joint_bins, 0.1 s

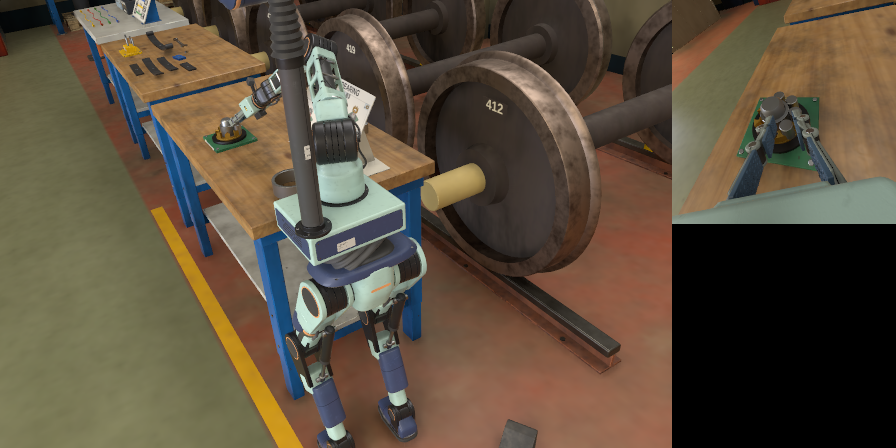R joints 26 65 32 70 55 7 84, 860 -4 940, 77 29 -56, 35 -94 -1, 30. Torso joints 373. Base. Camera -1102 557 1730, 76 -36 -55, -48 -87 -9

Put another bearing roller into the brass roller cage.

127 116 122 134 130 132 134 56 128 128 128 128
